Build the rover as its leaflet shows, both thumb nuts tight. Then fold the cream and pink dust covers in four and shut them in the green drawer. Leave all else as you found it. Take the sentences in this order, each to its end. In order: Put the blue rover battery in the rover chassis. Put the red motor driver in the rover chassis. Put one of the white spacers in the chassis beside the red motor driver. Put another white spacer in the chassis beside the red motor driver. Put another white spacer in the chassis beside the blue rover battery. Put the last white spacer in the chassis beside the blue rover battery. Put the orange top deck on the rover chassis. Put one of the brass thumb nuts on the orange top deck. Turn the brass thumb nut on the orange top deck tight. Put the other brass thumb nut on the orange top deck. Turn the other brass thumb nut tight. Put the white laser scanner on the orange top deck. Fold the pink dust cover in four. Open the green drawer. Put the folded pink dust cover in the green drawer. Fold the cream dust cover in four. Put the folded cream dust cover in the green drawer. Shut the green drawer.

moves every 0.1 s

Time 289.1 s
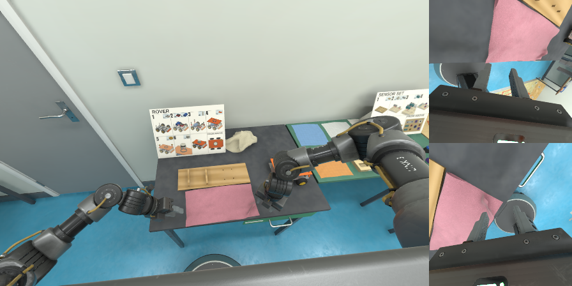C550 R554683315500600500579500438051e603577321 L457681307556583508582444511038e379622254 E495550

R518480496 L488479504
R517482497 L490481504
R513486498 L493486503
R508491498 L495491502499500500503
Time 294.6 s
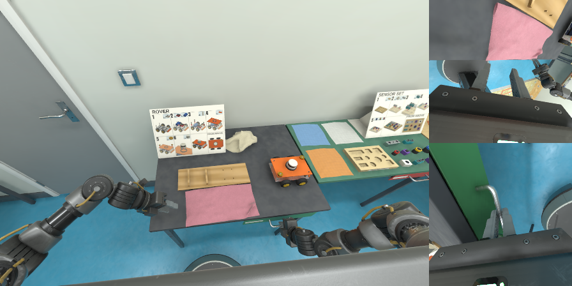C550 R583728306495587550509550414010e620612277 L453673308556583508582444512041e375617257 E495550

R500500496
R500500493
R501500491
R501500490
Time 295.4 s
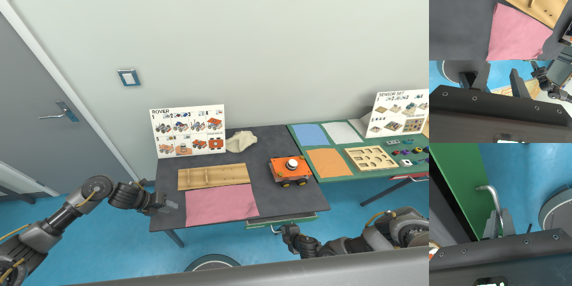C550 R584728299495586550510550414010e621613273 L453673308556583508582444512041e375617257 E495550

R502500480
R502499479e502502493
R502499479
R502499479
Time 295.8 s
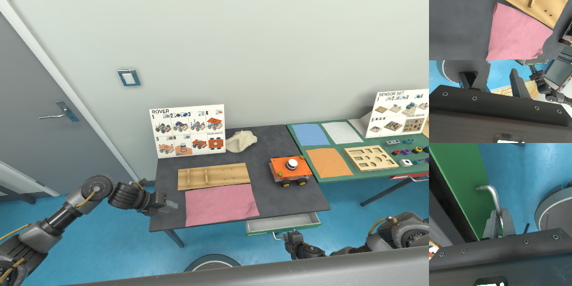C550 R585727291495586550510550414010e622614270 L453673308556583508582444512041e375617257 E495550

R502499479
R502499479
R502499478e504503482
R502499478e504502481
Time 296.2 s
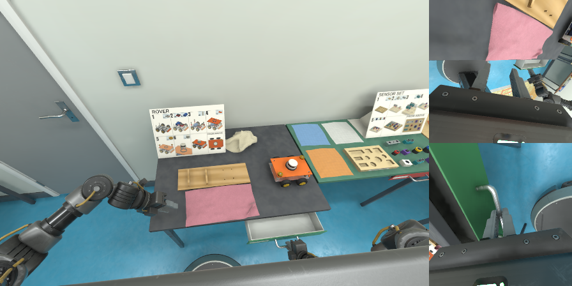C550 R586727282495586550510550414010e623615264 L453673308556583508582444512041e375617257 E495550

R502499478
R502499479
R502499480
R501499484
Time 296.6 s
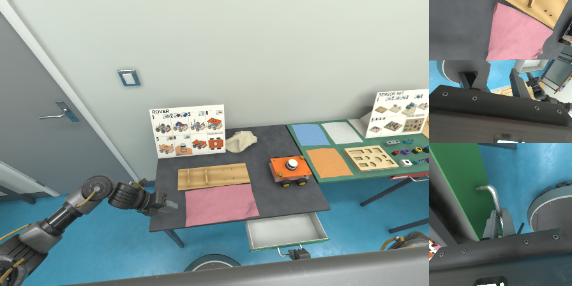C550 R587728274495586550510550414010e623617258 L453673308556583508582444512041e375617257 E495550

R501499489
R500499494
hold
hold
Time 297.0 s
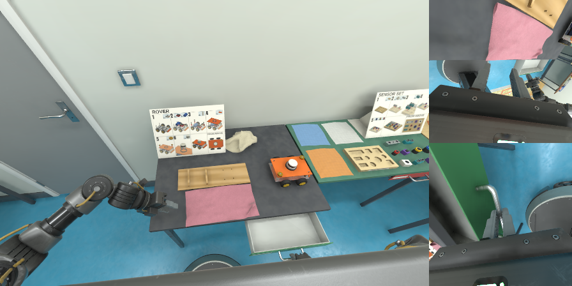C550 R587728271495587550510550414010e623617257 L453673308556583508582444512041e375617257 E495550

R500499495500500501500
R501499490500499500500
R502499486
R502499487
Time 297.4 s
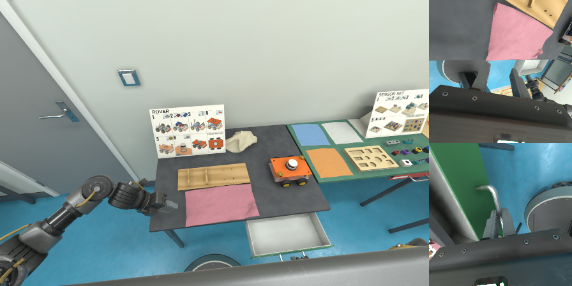C550 R587728268495586550510550414010e623618255 L453673308556583508582444512041e375617257 E495550

R501499491
hold
hold
hold
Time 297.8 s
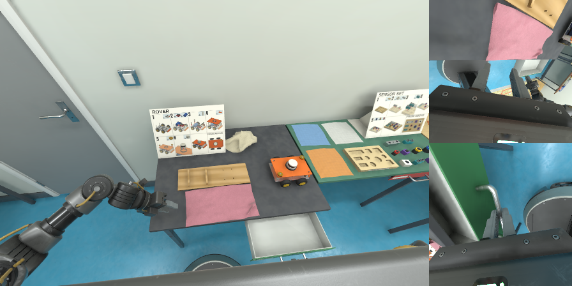C550 R588728266495586550511550414010e623618254 L453673308556583508582444512041e375618257 E495550

R501499495
R502499490
R502499486
R502499487
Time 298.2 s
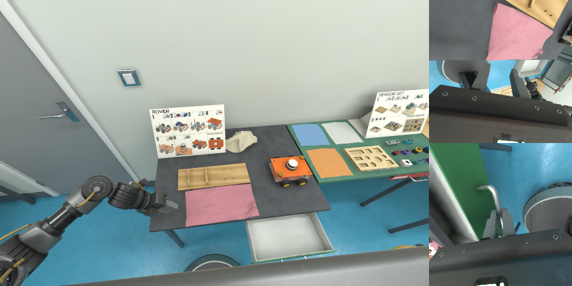C550 R588728263494586550511550414010e623618252 L453673308556583508582444512041e375617257 E495550

R502499491
hold
hold
hold
R501499495
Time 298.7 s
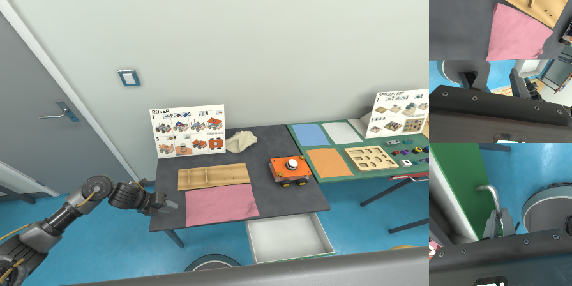C550 R588728261494586550511550414010e623619251 L453673308556583508582444512041e375617257 E495550

R502499490
R502499486
R502499487
R502499491
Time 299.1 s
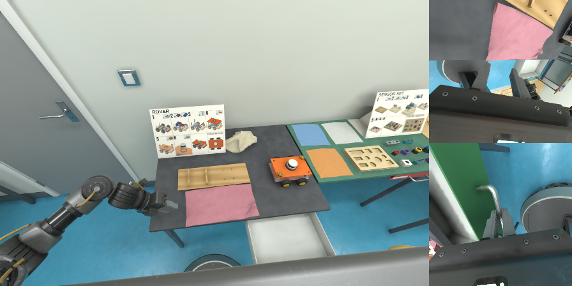C550 R589728257494586550511550414010e622619248 L453673308556583508582444512041e375617257 E495550

hold
hold
hold
R502499495
R502499490
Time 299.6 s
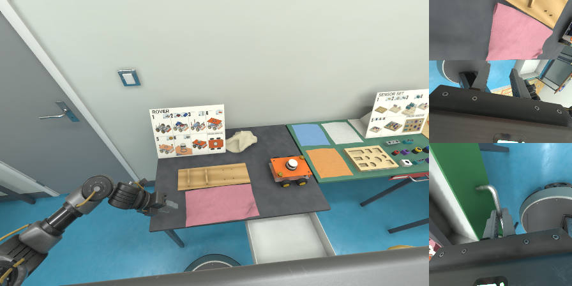C550 R589728256494586550511550414010e622619247 L453673308556583508582444512041e375617257 E495550

R503499487
R503499487
hold
hold
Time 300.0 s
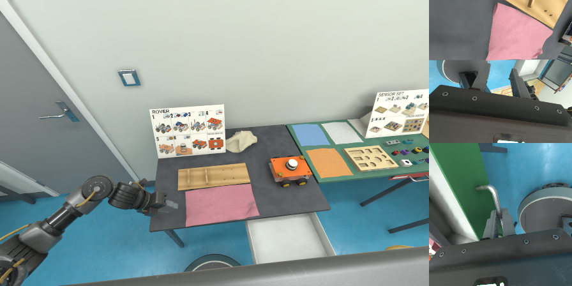C550 R589728252494586550511550414010e622620244 L453673308556583508582444512041e375618257 E495550

R501499499
hold
hold
R501499499499500500518
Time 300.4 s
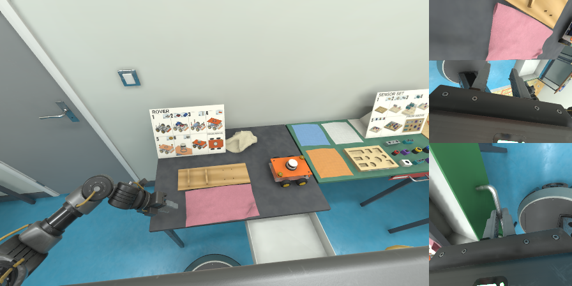C550 R589728252494586550511550414010e622620244 L453673308556583508582444512041e375617257 E495550

hold
hold
hold
hold
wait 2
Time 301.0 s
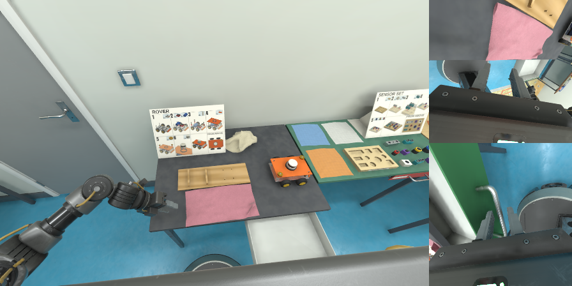C550 R590727251494587549511550414028e622620245 L453673308556583508582444512041e375618257 E495550

hold
R501495497
R501488493
R502477488500499500500e514489491
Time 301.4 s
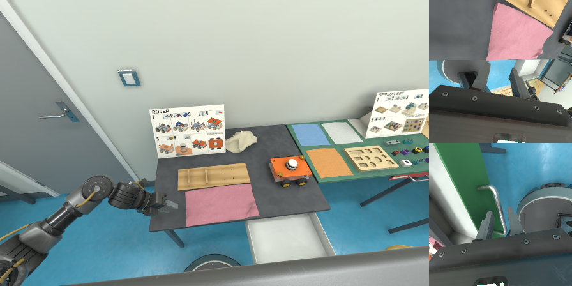C550 R590724250494587549511549414028e623619244 L453673308556583508582444512041e375617257 E495550

R501469487500498500504e518484490
R500465495499497498500e521480497
R497463505497494497500e523475503
R495463518495491496500e525471513
